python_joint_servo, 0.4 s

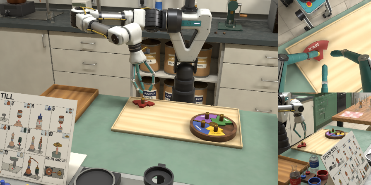R joints 127 81 -121 131 -81 75 -155, 366 -231 861, 4 23 -97, 93 35 12, 36, tips 0 -25 200, 21 12 200, -21 12 200. Torso joints 248. Camera 1766 -174 1516, -90 -5 -43, -6 100 1
arm.servo_j([2.213, 1.422, -2.108, 2.285, -1.416, 1.305, -2.697])
arm.gripper.move(0.036)
arm.move_thumb(0.000, -0.025, 0.200)
arm.move_index(0.021, 0.012, 0.200)
arm.move_middle(-0.021, 0.012, 0.200)
torso.move(0.248)

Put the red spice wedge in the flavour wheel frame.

arm.servo_j([2.203, 1.451, -2.111, 2.284, -1.436, 1.337, -2.736])
